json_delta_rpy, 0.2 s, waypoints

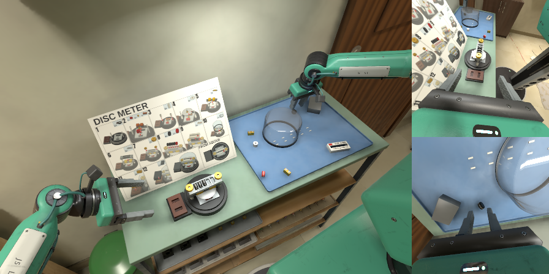R 609 -397 53, 17 -2 -99, 13 99 0, 32. L 476 280 159, -6 -82 -57, -100 8 0, 88. Base. Camera 109 242 763, 59 -26 -76, -48 -87 -7

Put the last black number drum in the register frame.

{"right": {"position": {"x": 0.4, "y": 0.1, "z": 1.2}, "rotation": {"roll": 0.0, "pitch": 1.2, "yaw": -8.0}}, "left": {"position": {"x": 0.0, "y": 0.2, "z": -0.1}, "rotation": {"roll": -0.1, "pitch": 0.0, "yaw": 0.0}}}
